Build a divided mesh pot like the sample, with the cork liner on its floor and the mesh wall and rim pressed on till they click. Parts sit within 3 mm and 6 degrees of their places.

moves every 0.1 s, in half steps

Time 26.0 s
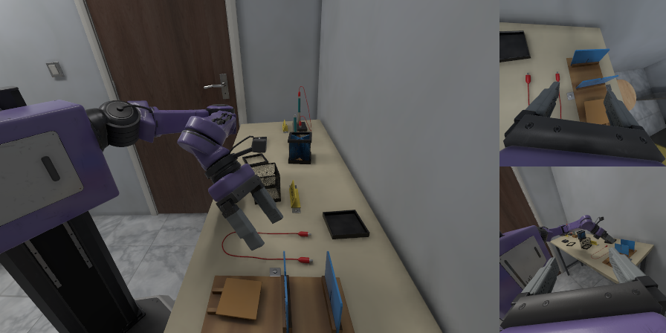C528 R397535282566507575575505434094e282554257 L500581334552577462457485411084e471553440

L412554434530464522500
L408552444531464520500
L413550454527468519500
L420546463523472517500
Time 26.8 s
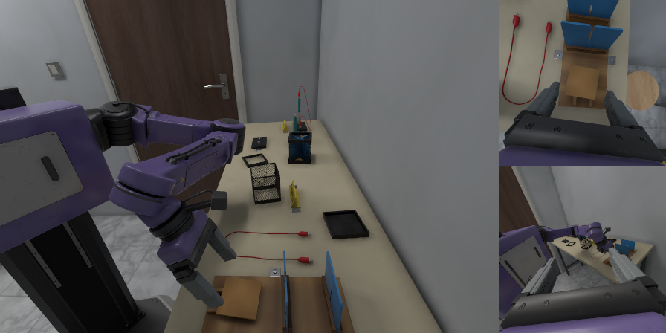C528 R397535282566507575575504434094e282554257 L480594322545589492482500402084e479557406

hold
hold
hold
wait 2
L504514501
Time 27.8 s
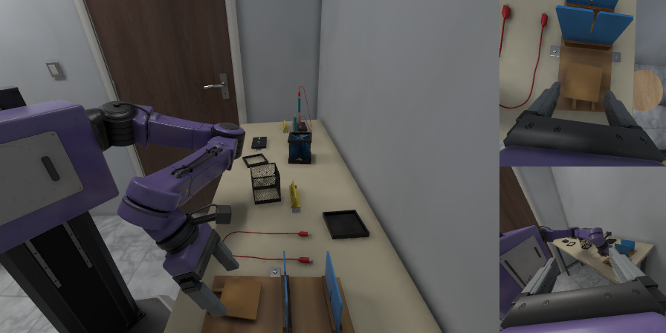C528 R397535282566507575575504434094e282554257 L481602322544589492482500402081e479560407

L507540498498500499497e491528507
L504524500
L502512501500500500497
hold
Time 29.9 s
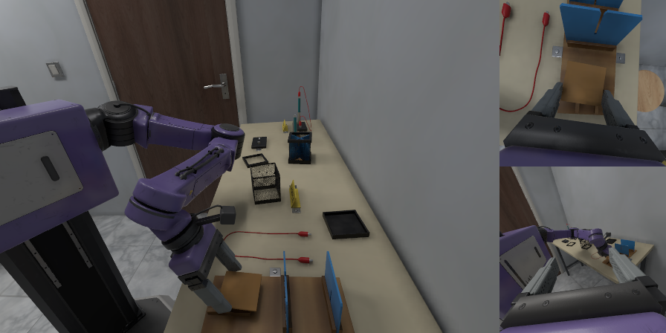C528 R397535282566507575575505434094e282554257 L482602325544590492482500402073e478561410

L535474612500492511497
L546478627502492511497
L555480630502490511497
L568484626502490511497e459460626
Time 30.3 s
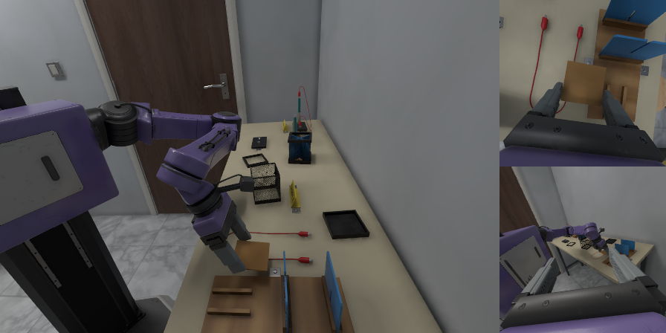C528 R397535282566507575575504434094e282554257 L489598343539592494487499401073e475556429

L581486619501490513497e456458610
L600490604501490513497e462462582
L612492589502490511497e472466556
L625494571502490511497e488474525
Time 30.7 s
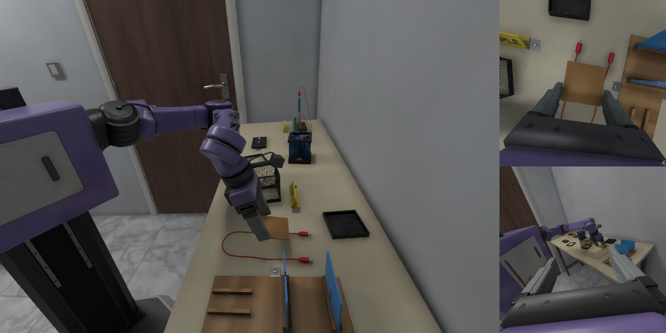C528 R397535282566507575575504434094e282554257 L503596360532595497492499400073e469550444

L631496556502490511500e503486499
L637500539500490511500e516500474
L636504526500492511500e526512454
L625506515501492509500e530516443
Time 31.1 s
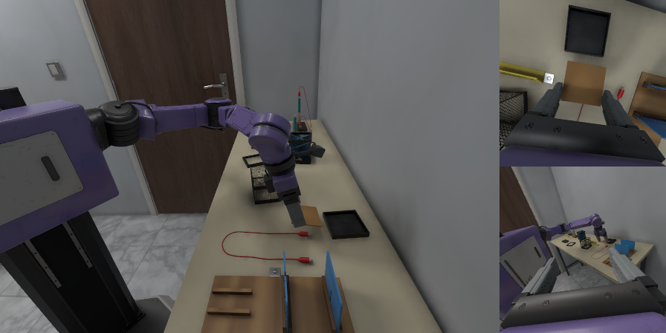C528 R397535282566507575575504434094e282554257 L524596367526597499497500400073e471549442

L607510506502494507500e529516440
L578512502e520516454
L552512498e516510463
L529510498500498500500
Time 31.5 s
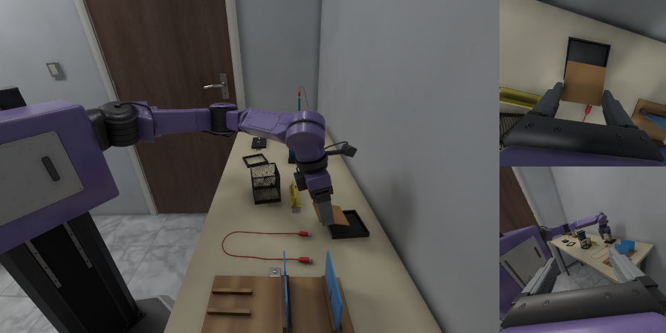C528 R397535282566507575575505434094e282554257 L538598368522598500500500400073e474551434

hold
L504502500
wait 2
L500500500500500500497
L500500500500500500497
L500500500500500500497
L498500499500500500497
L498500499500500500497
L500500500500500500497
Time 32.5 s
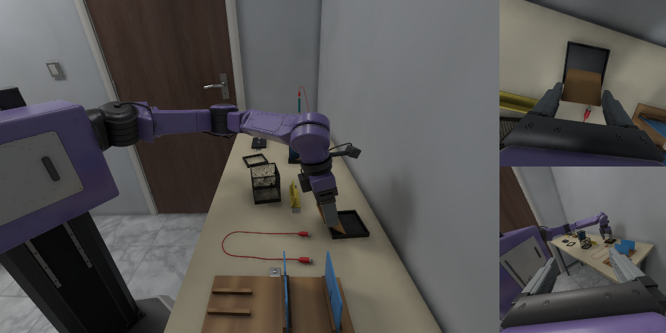C528 R397535282566507575575504434094e282554257 L540598368522598500500500400073e475552433

L500500500500500500497
L500500500500500500497
hold
L500500500500500500497
L500500500500500500497
L500500500500500500497
L500500500500500500497
L500500500500500500497
hold
L504500500500502496500
L508500501500502489500
L515502501500500478500
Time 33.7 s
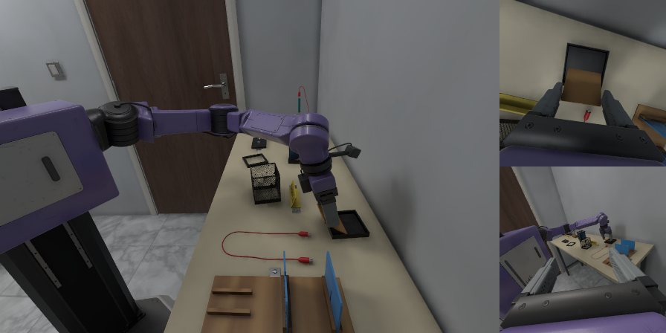C528 R397535282566507575575505434094e282554257 L540599368525597500500500400073e475552433

L521504501501500470500
L523504500501500464500
L525506501500500460500
L523506500500500461500
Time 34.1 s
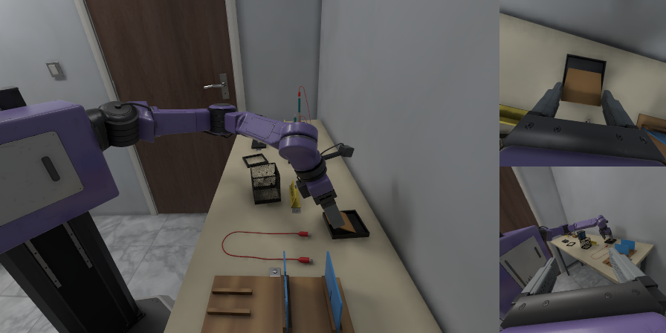C528 R397535282566507575575504434094e282554257 L544599368543590500500500400073e473552436

L520506499499500463500
L517506500499500468500
L513508501500500472500
L511512500500500478500
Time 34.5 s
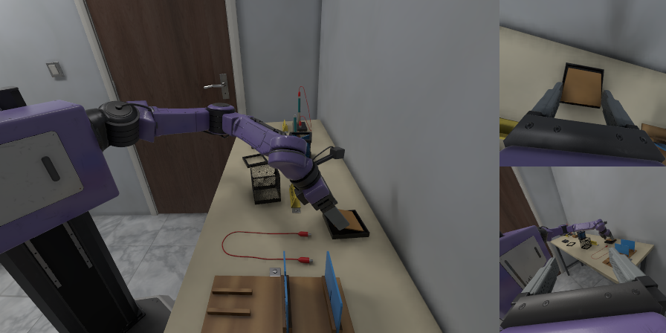C528 R397535282566507575575504434094e282554257 L547600368558581500500500400073e472553439

L508516501
L506518500501500492500
L504514500
L502510501
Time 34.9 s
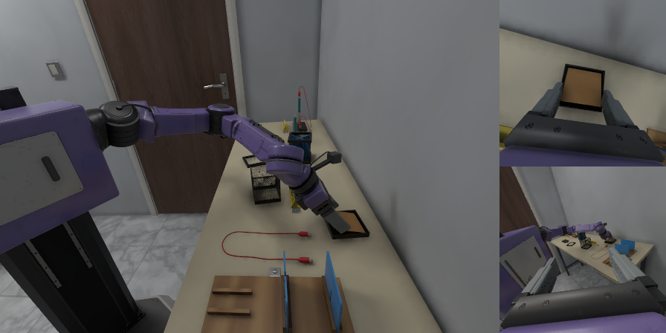C528 R397535282566507575575504434094e282554257 L548603368562579500500500400073e471553440

L500506500
hold
hold
L500500500
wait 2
L500500500499500502510
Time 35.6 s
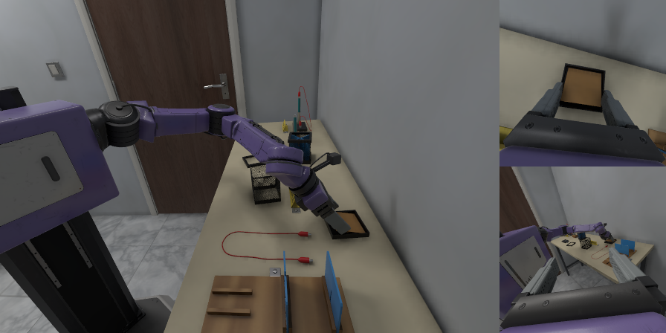C528 R397535282566507575575504434094e282554257 L548603368562578500500500400073e471554440

hold
hold
hold
L500492500
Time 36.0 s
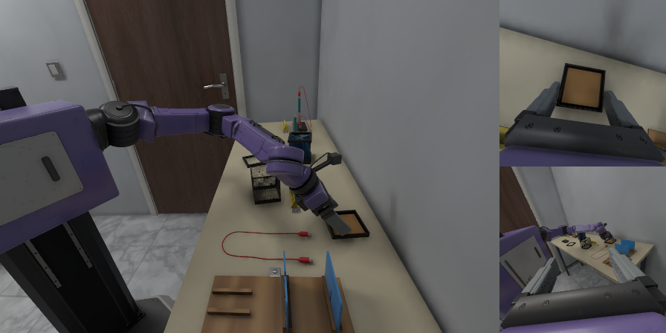C528 R397535282566507575575504434094e282554257 L548604368561579500500500400083e471554440

L500478500
L490458509501500503500
L472436524499498508500
L447424544499496515500
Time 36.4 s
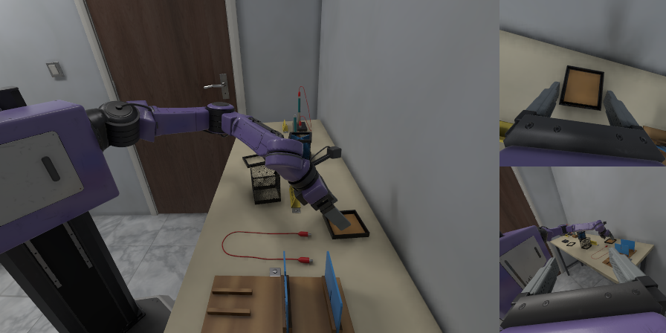C528 R397535282566507575575505434094e282554257 L547598369560580500500500400083e471552441

L425424563499496519500
L408430579500496523511
L398440588499496525500
L392448592499494525500
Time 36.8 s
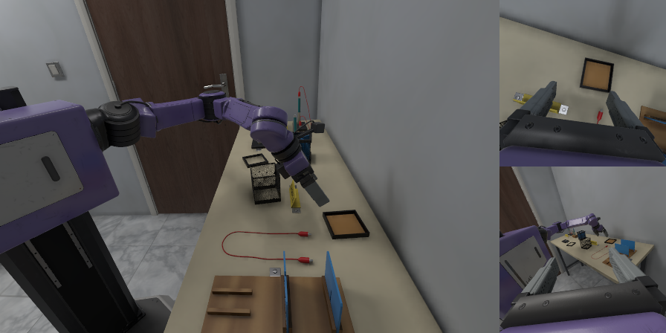C528 R397535282566507575575504434094e282554257 L534587380552585501503499400094e464543452

L389454595499494525500e412430580
L387460596499494525500e403428575
L387466596501494526500e394430571
L393472590500496523500e395440556
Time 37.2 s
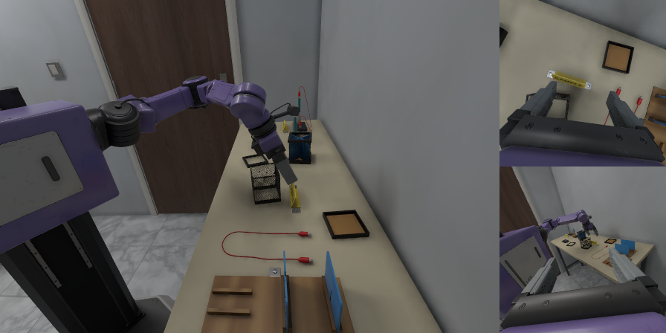C528 R397535282566507575575504434094e282554257 L517580395541591502506499400094e450532464

L403480581500496522500e399452547
L422492565500496517500
L444502547
L466506528
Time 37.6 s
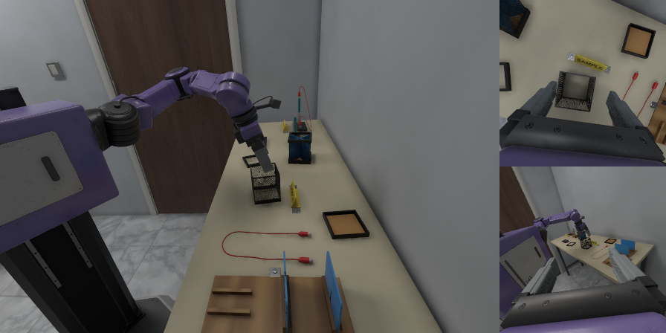C528 R397535282566507575575504434094e282554257 L504578406532595502508500400094e436526471

L482506514
hold
hold
hold
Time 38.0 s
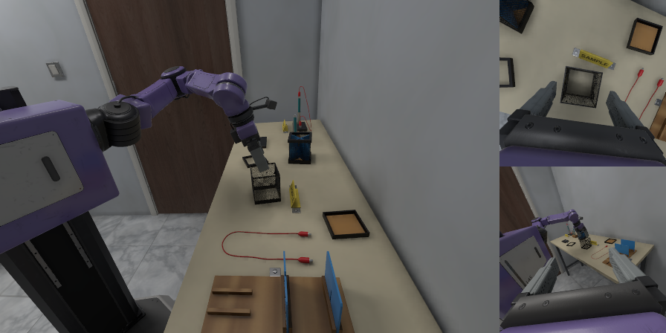C528 R397535282566507575575504434094e282554257 L502579407531595502508500400094e433525472

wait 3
L504516501
L507532503
L509550504
L511560504
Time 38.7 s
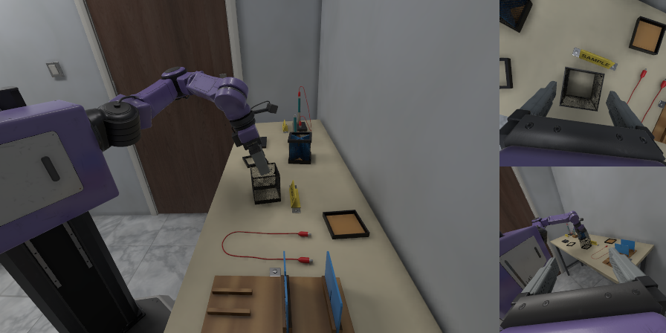C528 R397535282566507575575504434094e282554257 L503583408531595502508500400094e433526472

L508556501
L506544500
L504526500
L502514501
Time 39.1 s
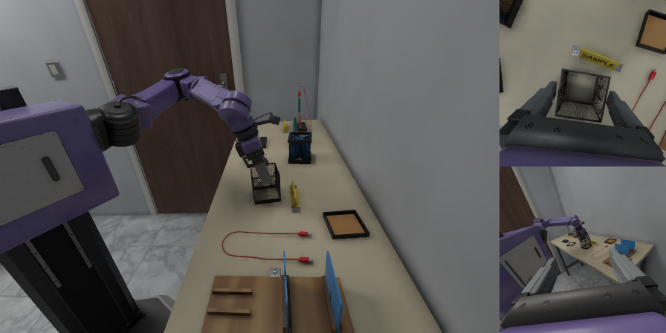C528 R397535282566507575575504434094e282554257 L504590408531595502508500400094e435527472

hold
hold
hold
L500500500500500500460
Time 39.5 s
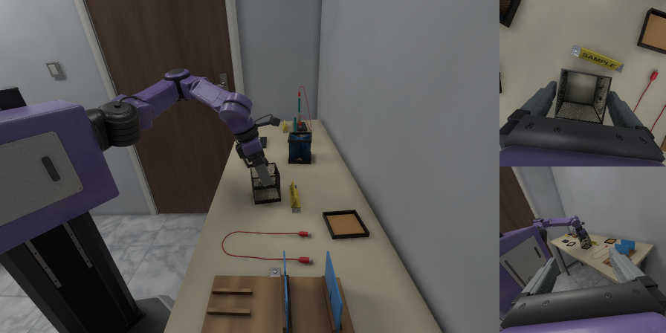C528 R397535282566507575575504434094e282554257 L504591408531595502508500400094e435527472

L500500500500500500460
L500500500500500500460
L500500500500500500490
L500500500500500500490
L500500500500500500490
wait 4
L500486500
L501468498e498492499
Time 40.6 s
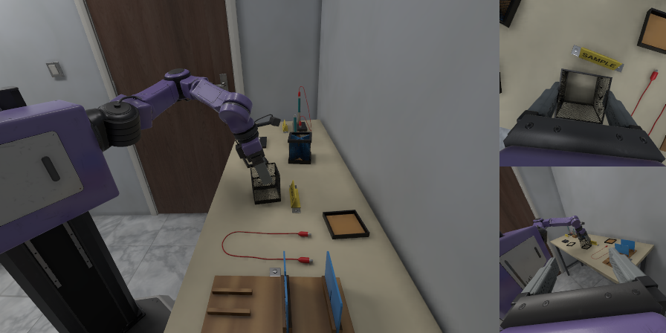C528 R397535282566507575575504434094e282554257 L504591408531595502508500400080e435527472

L503436493e504490495
L507412481500502500500e514490492
L514398456500504500500e543506482
L526400433e579532468
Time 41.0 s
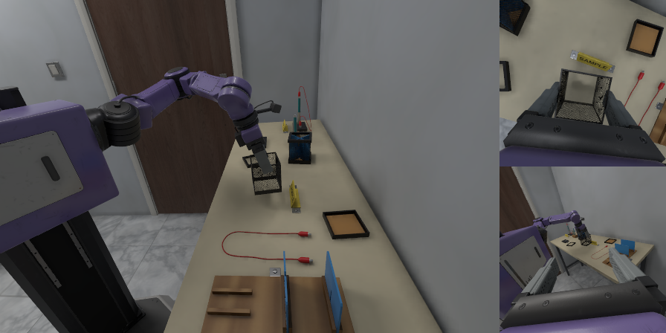C528 R397535282566507575575504434094e282554257 L505579406531595502507500400080e437526471

L539420408499504502500e615558445
L555444390499504502500e634570423
L570474383500504500500
L583496384500504500500
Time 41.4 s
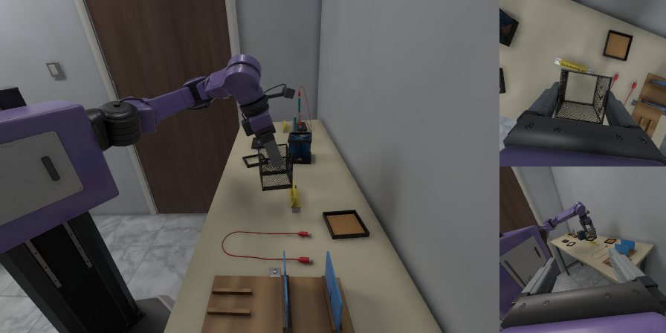C528 R397535282566507575575504434094e282554257 L513569391530595502505500400080e455536460

Re500502500 L594516394501504498500e600546395
L602532406499504497500
L611542422499506497500
L613550438
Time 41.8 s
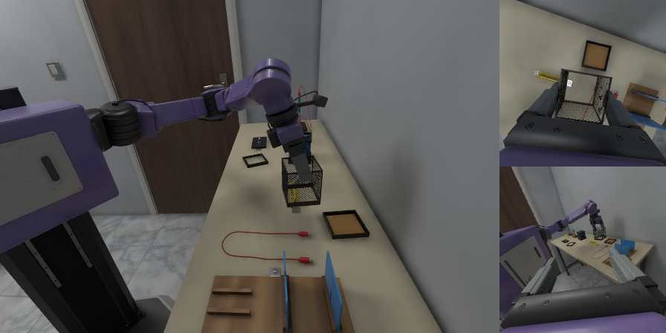C528 R397535282566507575575505434094e282554257 L528572375530595501503500400080e470542444

L603554454501504498500
L590552466
L566544478
L543534488499502497500
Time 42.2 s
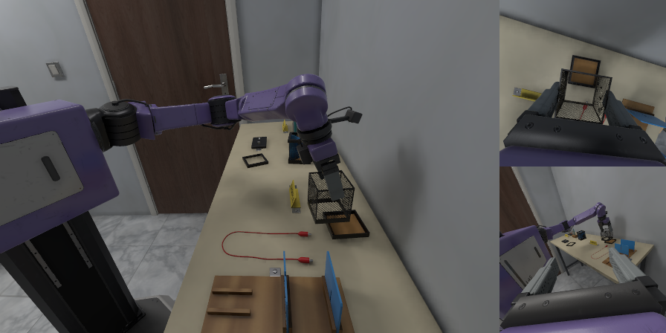C528 R397535282566507575575505434094e282554257 L542580368530595501501500400080e476545433

L523522496
hold
hold
hold
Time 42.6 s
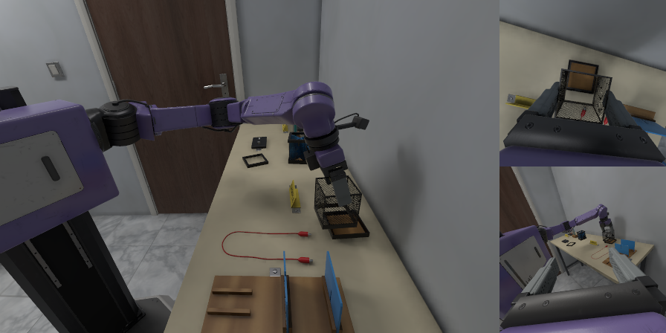C528 R397535282566507575575504434094e282554257 L545583367531595500500500400080e476546431

hold
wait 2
L510502502
L523506502501500498500
L535514503
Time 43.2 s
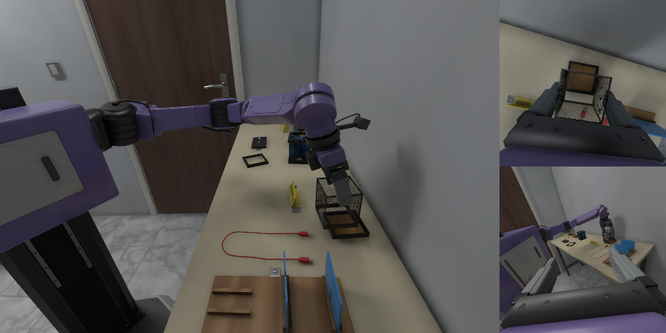C528 R397535282566507575575504434094e282554257 L546583368531595500500500400080e476547431

L542520503
L533526502
L521528501
L511528500
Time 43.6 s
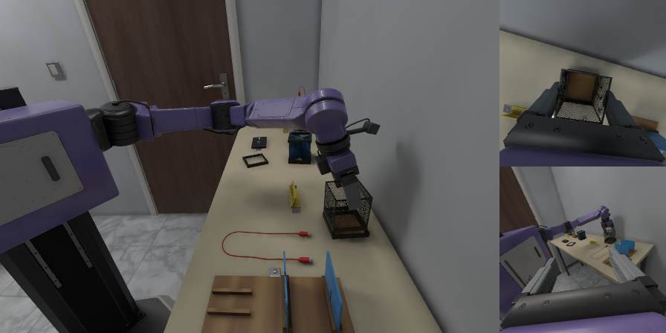C528 R397535282566507575575505434094e282554257 L552587368531595500500500400080e477548428

L504528500e499516497
L503528499e500518496
L502530501
L502530501
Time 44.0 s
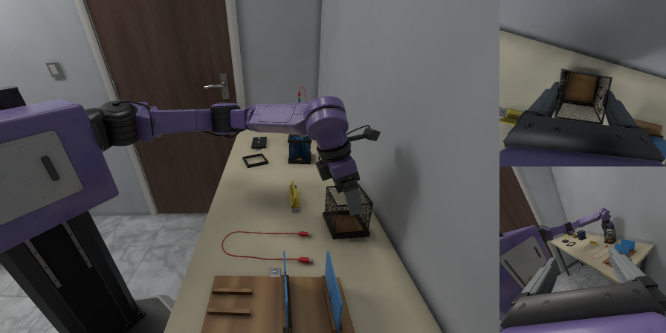C528 R397535282566507575575504434094e282554257 L552590368532595500500500400080e477550427

L504536501502500501500
hold
hold
hold
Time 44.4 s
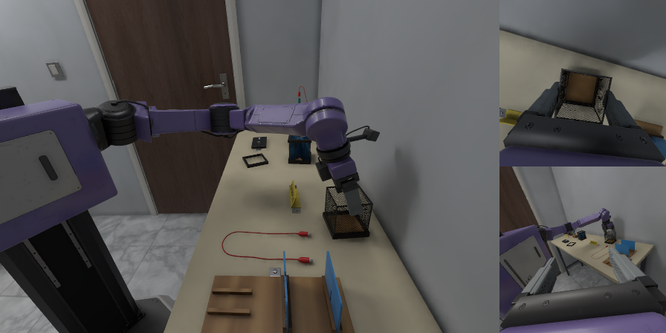C528 R396535282566507575575504434094e282554257 L552590368532595500500500400080e477550427

hold
L504524501
L502514501
L502504501
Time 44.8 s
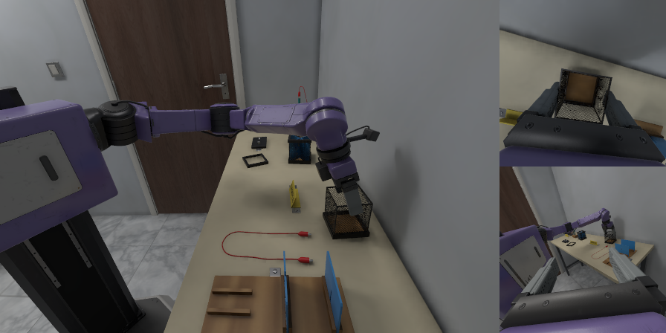C528 R396535282566507575575504434094e282554257 L552590368532595500500500400080e477550427

L500494500
L500486500
L500482500
L498482499
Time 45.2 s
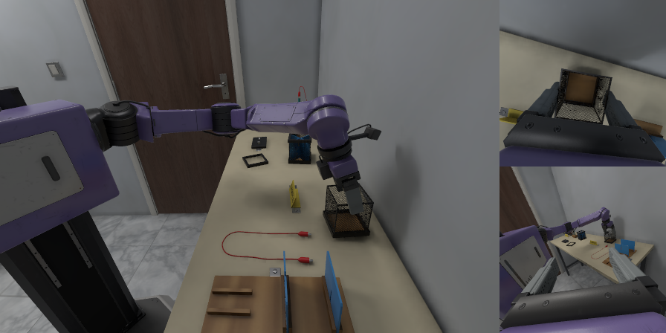C528 R397535282566507575575505434094e282554257 L553589368531595501500501400080e477549427

hold
hold
hold
hold
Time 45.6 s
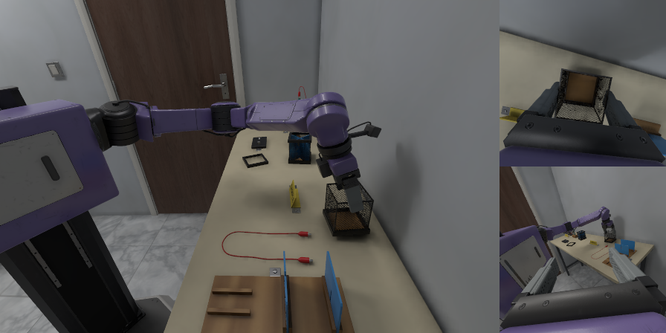C528 R397535282566507575575505434094e282554257 L552588368531595501500501400080e477549427

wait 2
L499504502
L500510500
L500514500
L500514500
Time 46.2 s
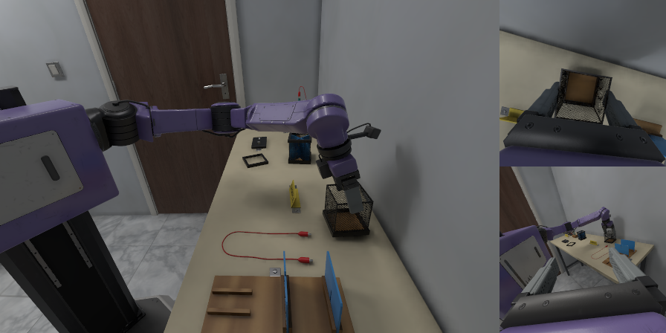C528 R397535282566507575575504434094e282554257 L552589368531595501500501400080e477549427

hold
L500506500500500500514
hold
hold
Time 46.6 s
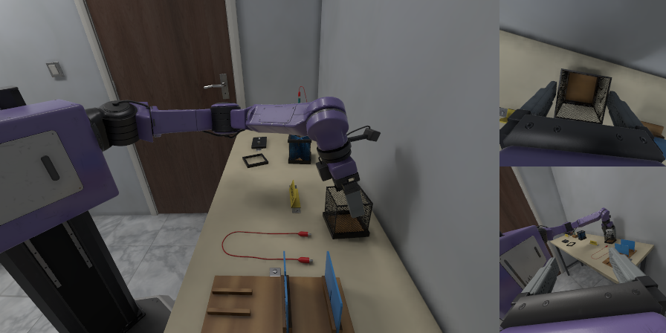C528 R397535282566507575575504434094e282554257 L552590368531595501500501400094e477549427

L500500500
L500496500
L500484500
L498468499500502500500
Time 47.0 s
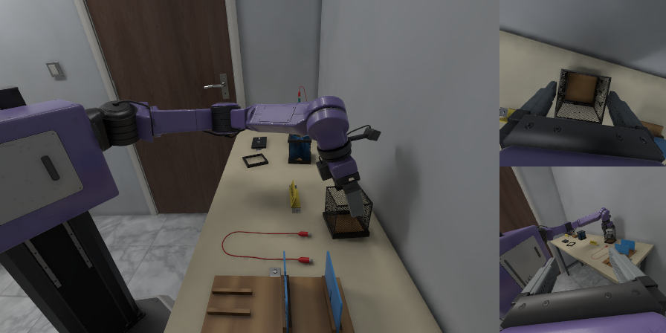C528 R397535282566507575575504434094e282554257 L552589368531595501500501400094e477549427

L495450496500508500500
L491440490500516500500
L480446475498528499500
L467458462498540499500
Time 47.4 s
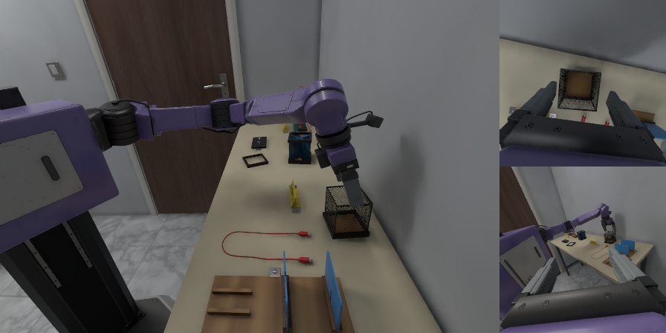C528 R397535282566507575575504434094e282554257 L551581366531595497491500400094e477546427

L459472450498548499500
L452482445500554500460
L451488443500554500460
L449490442498554499460e500506500
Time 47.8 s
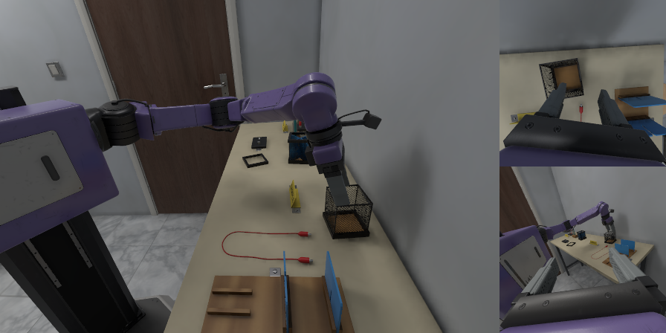C528 R397535282566507575575504434094e282554257 L543578357530595489463500407054e477545428

L449492442498554499467
L449494442498554499500
L449496442498556499500
L449496442498556499500
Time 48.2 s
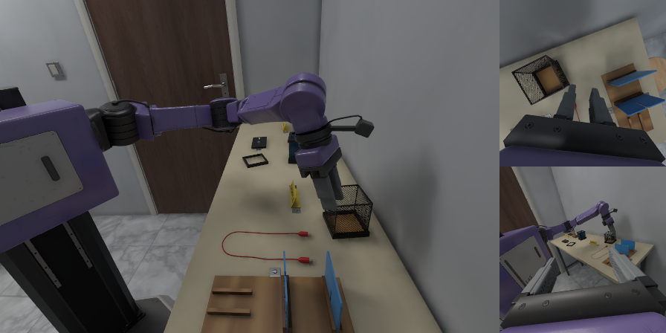C528 R397535282566507575575505434094e282554257 L535577348525595480438500422027e477546428

L447498441498556499500
L447498441500554500500
L447500443500554500500
L448500444498554499500
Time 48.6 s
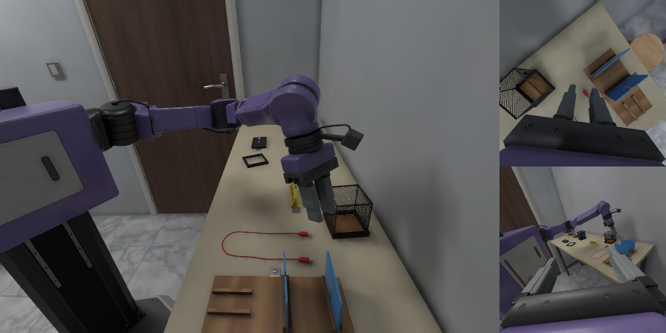C528 R397535282566507575575504434094e282554257 L527577339519594473417500444027e478546426

L447500443498554499500
L447502443498554499500e506512472
L447502443500554500500e508508469
L447504443500554500500e506510466
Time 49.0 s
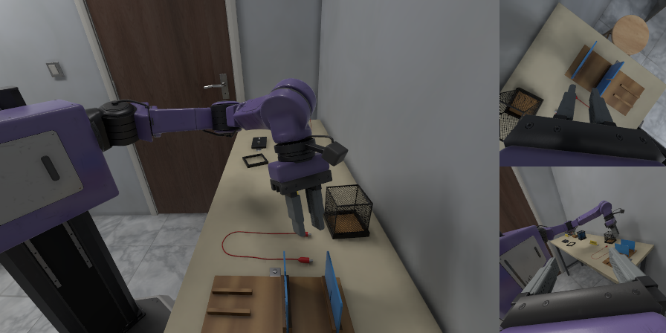C528 R397535282566507575575504434094e282554257 L519577331510594468405500470027e479547422

L448506446497554501500e506508466
L448506446497554501500e506504468
L454510453498550499500
L458510458498542499500
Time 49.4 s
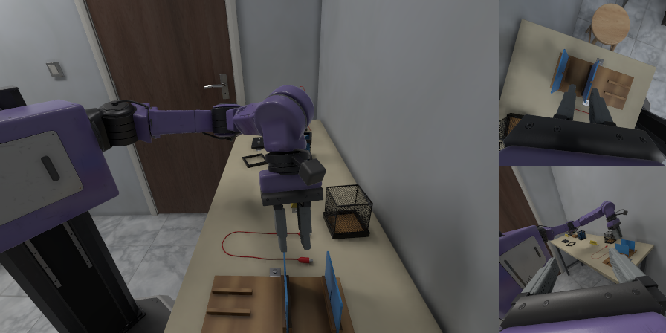C528 R397535282566507575575505434094e282554257 L511578323501594466400500498027e480548417

L468512466500530500500
L475514476500518500500
L484510485
hold
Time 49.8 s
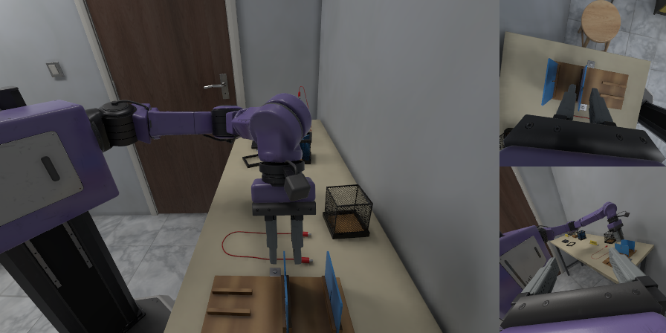C528 R397535282566507575575505434094e282554257 L507580319497594466400500509027e480549414

hold
hold
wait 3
L501514498
L501530496
